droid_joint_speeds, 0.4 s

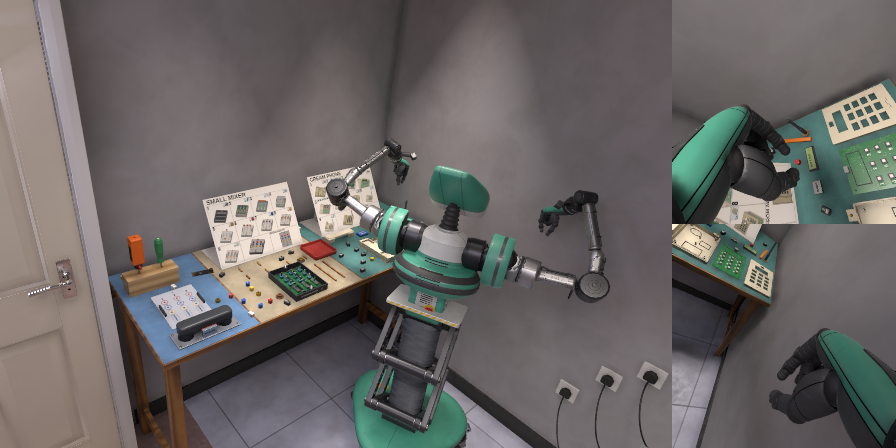R joints 137 95 -77 116 125 -97 -14, 335 -332 292, 3 1 -100, 65 76 2, 5, tips 15 32 124, 15 62 126, 7 44 74, -10 40 66, -21 39 59. L joints 148 78 -99 107 97 -87 21, 473 334 290, 0 0 -100, -99 17 0, 8, tips 15 -30 124, 15 -63 125, 7 -44 74, -10 -40 66, -21 -39 60. Torso joints 191. Base. Camera -1499 -259 1065, 81 37 -45, 46 -89 8

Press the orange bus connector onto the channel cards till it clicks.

[0.00, 0.00, 0.00, 0.00, 0.00, 0.00, 0.00, 0.94, 0.000, 0.000, 0.000, 0.000, 0.000, 0.000, 0.000, 0.000, 0.000, 0.000, 0.000, 0.000, 0.000, 0.000, 0.000, 0.00, 0.00, 0.00, 0.00, 0.00, 0.00, 0.00, 0.91, 0.000, 0.000, 0.000, 0.000, 0.000, 0.000, 0.000, 0.000, 0.000, 0.000, 0.000, 0.000, 0.000, 0.000, 0.000, 0.000, 0.017, -0.018, -0.239]
